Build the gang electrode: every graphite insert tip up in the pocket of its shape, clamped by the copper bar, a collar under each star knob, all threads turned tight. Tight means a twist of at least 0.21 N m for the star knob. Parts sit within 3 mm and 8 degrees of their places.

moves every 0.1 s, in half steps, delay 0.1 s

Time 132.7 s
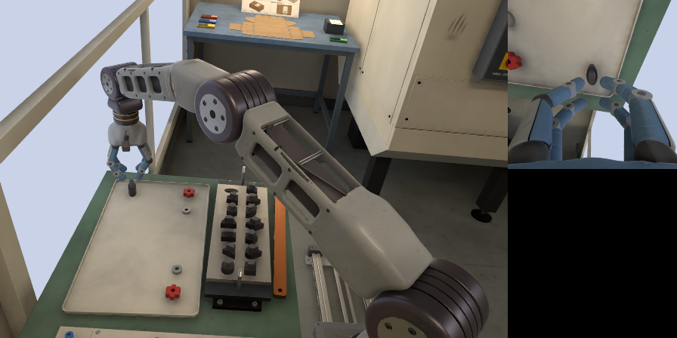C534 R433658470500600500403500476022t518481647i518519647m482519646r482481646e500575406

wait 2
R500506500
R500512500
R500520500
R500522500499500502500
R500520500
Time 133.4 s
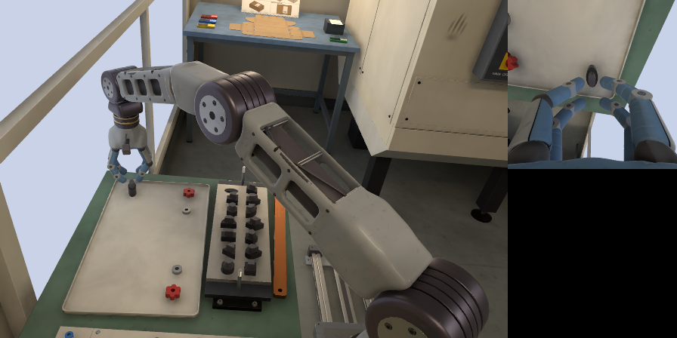C534 R433660470500600500403500476022t518481647i518519647m482519646r482481646e500576406

R502512501t500502500i500498500m500499500r500501500
R500506500t500505500i500494500m500496500r500504500
Rt500505500
Rt500505500i500494500m500496500r500504500
Rt500505500i500494500m500495500r500504500
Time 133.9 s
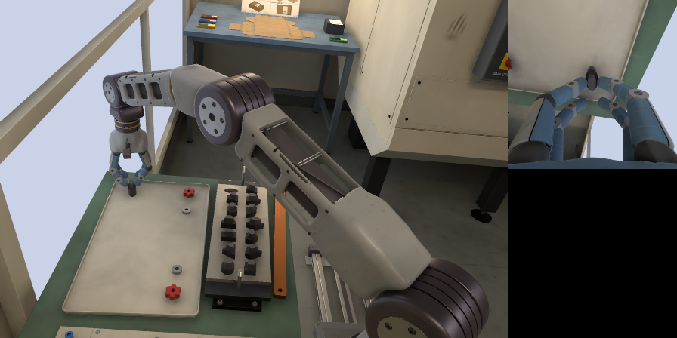C534 R433663470499600500403499476014t518485647i518515647m482516646r482484646e500576407

Rt500505500i500494500r500504500
Rt500500499i500499499m500495500r500504500
Rt500499499m500495500r500505500
Rm500495500
Rm500495500r500505500
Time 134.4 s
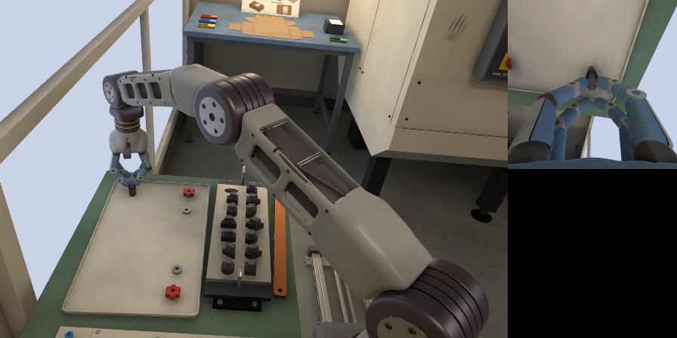C534 R433663470499600500403499476010t518487647i518513647m482510647r482489646e500576407

Rm500496500r500505500
Rt500503499i500496499m500497499r500503499
Rt500507497i500489496m500491495r500509495
Rt500512495i500483492m500484491r500515491
R500498500t500512495i500482492m500483491r500516491
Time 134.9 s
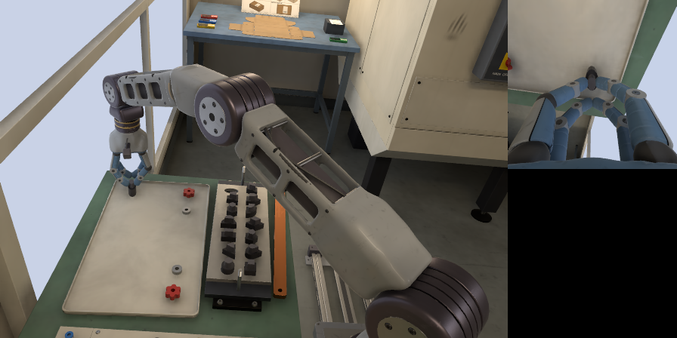C534 R433663470499600500403499476007t518488646i518511646m482506646r482494646e500576407

R502488501500498500500t500512495
R504474500500496500500
R519456501500488500500
R537446500500476500500
R565450501500460500500
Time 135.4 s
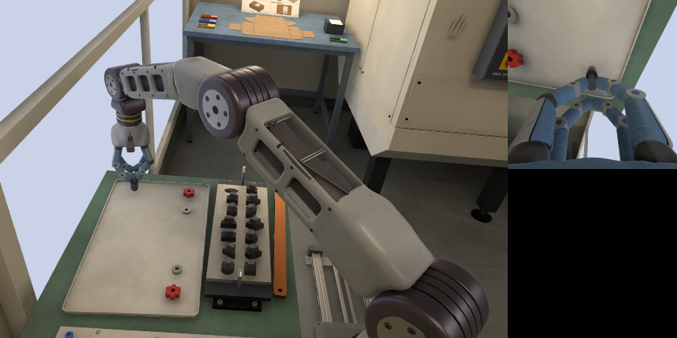C534 R436656470499600500405499470006t518488646i518511646m482505646r482494645e501573406

R585468498500448500500
R597484496498440499500
R598494497499438497500
R601498496501436498500
R602498494500436500500
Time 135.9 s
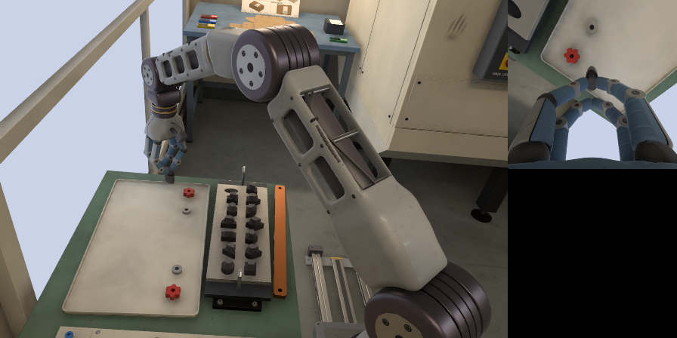C534 R459651469500600500430500428006t518488646i518511646m482505646r482494645e514553404

R602498494500438500500
R602500494501438498500
R596500494501442498500
R587502494500448500500
R571504495500456500500
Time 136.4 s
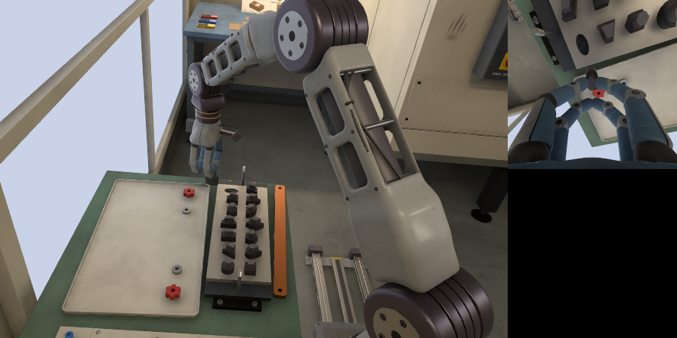C534 R485651468500600500478500402006t518488646i518511646m482505646r482494645e528540401

R558506496501466498500
R536510497499478497500
R522512500498488499500
R508512501
R502508501
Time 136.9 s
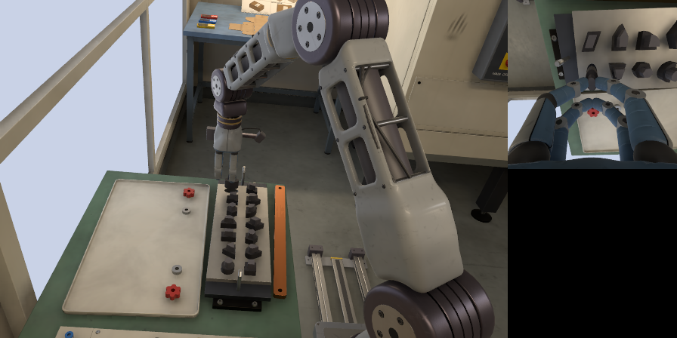C534 R496653467500600500501500400006t518488646i518511646m482505646r482494645e535537400

R498506499
hold
R500502500
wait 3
R498502499
R498504499
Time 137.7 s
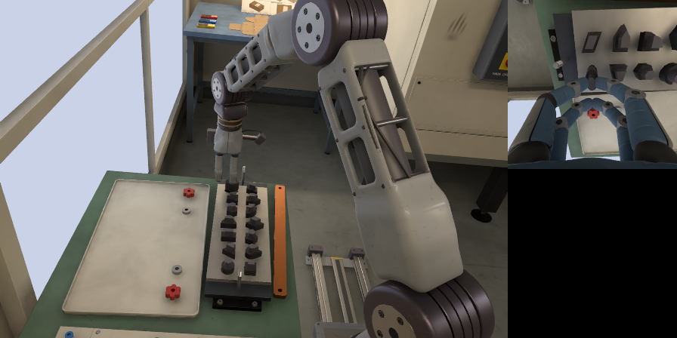C534 R496654467500600500501500400006t518488646i518511646m482505646r482494645e535537401

R500506500
R500508500
R500510500
R501510498
R500510500503500499500
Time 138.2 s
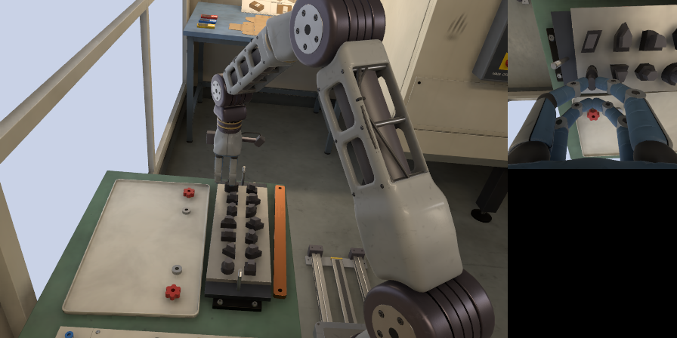C534 R496656467500600500501500400006t518488646i518511646m482505646r482494645e534538402

R500508500
R500506500500500500500
R500504500
hold
R500500500
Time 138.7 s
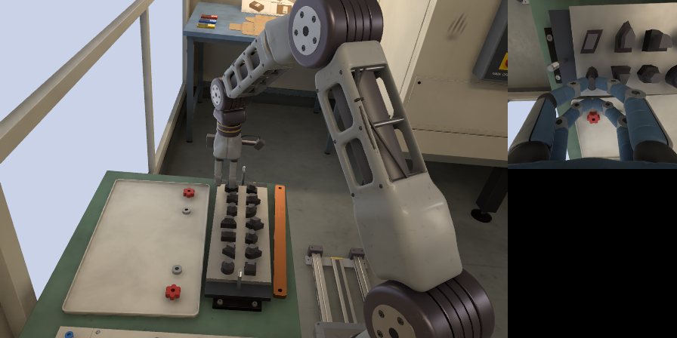C534 R496658467500600500501500400006t518488646i518511646m482505646r482494645e534539402

hold
hold
Rt500506498i500491497m500492497r500508497
Rt500499500i500499500m500499500r500501500
Ri500501500m500501500r500499500
hold
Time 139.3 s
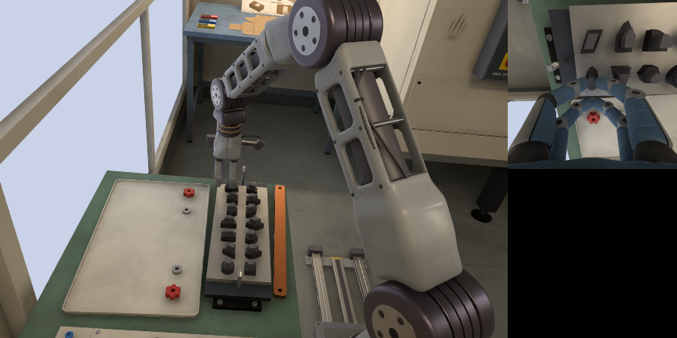C534 R496658467500600500501500400008t518488646i518511646m482506646r482494646e534539402

Rt500500499i500501499m500501499r500499499
Rt500499499
Rt500495500i500505500m500505500r500495500
Rt500494500i500506500m500509500r500491500
Rt500496501m500509501r500491501
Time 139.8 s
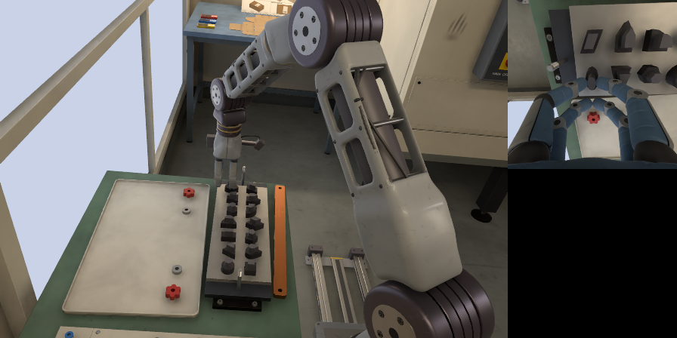C534 R496658467500600500501500400013t518485646i518514646m482508646r482491645e534539402

Rt500499501i500502501m500507501
Rt500501501
R500498500t500501500
R500490500
R500476500
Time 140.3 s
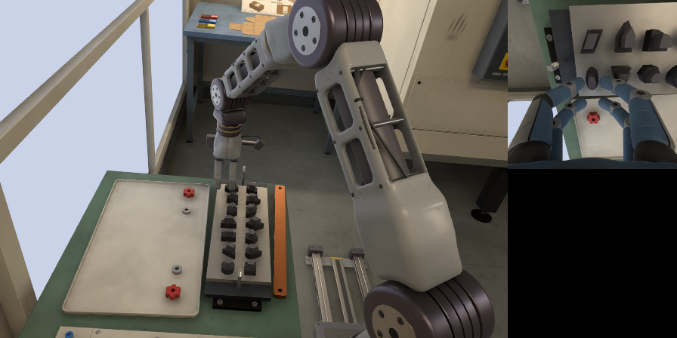C534 R496658467500600500501500400021t518482647i518518647m482517647r482483646e534539402

R500458500
R500442500
R500444500
R500458500
R500478500
